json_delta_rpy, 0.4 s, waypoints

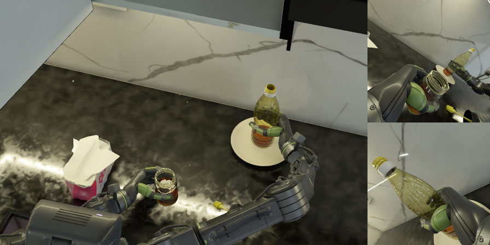R 392 -690 122, 81 58 -9, 58 -81 3, 36, tips 17 22 123, 21 75 124, 4 72 124, -13 75 121, -28 89 109. L 339 -361 66, -41 -88 -25, -90 43 -3, 56, tips 15 -6 124, 21 -76 126, 4 -78 125, -13 -79 121, -27 -76 109. Camera -603 17 1567, 58 -27 -77, -45 -89 -3

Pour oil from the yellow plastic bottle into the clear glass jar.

{"right": {"position": {"x": -0.1, "y": 0.9, "z": -1.5}, "rotation": {"roll": -0.1, "pitch": 0.1, "yaw": 0.0}, "grip": 0.22, "thumb": {"thumb_x": 1.4, "thumb_y": 21.5, "thumb_z": -4.8}, "index": {"index_x": -0.5, "index_y": -11.7, "index_z": -0.9}, "middle": {"middle_x": 0.0, "middle_y": -0.4, "middle_z": -0.3}, "ring": {"ring_x": 0.2, "ring_y": -2.6, "ring_z": -0.3}, "little": {"little_x": 0.2, "little_y": -2.3, "little_z": 0.7}}, "left": {"position": {"x": -0.1, "y": 0.8, "z": 0.7}, "rotation": {"roll": -0.1, "pitch": 0.0, "yaw": 0.0}, "grip": 0.44, "thumb": {"thumb_x": 0.1, "thumb_y": -6.5, "thumb_z": 0.0}, "index": {"index_x": -0.4, "index_y": 3.5, "index_z": -0.5}, "middle": {"middle_x": 0.0, "middle_y": 2.9, "middle_z": -0.5}, "ring": {"ring_x": 0.0, "ring_y": 1.4, "ring_z": 0.0}, "little": {"little_x": 0.3, "little_y": 0.9, "little_z": 0.1}}}
